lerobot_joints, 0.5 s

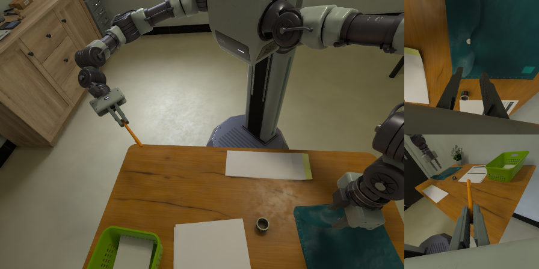R joints 75 34 -74 72 -47 39 -131, 608 -18 906, 0 93 -36, 100 0 0, 9. L joints 17 108 -35 99 -62 16 50, 324 599 835, 13 -4 -99, 71 70 7, 36. Torso joints 605. Camera 640 561 1450, -30 -53 -79, -78 61 -12
{"right_j1.pos": 74.9, "right_j2.pos": 33.8, "right_j3.pos": -73.6, "right_j4.pos": 72.5, "right_j5.pos": -46.8, "right_j6.pos": 39.3, "right_j7.pos": -130.8, "right_grip.pos": 8, "left_j1.pos": 16.6, "left_j2.pos": 107.9, "left_j3.pos": -35.1, "left_j4.pos": 98.9, "left_j5.pos": -61.9, "left_j6.pos": 15.9, "left_j7.pos": 49.6, "left_grip.pos": 35, "t1.pos": 604.9}

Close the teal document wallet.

{"right_j1.pos": 74.8, "right_j2.pos": 33.8, "right_j3.pos": -73.6, "right_j4.pos": 72.5, "right_j5.pos": -46.8, "right_j6.pos": 39.3, "right_j7.pos": -130.9, "right_grip.pos": 0, "left_j1.pos": 16.7, "left_j2.pos": 107.4, "left_j3.pos": -28.2, "left_j4.pos": 110.5, "left_j5.pos": -59.6, "left_j6.pos": 9.8, "left_j7.pos": 41.4, "left_grip.pos": 35, "t1.pos": 605.1}
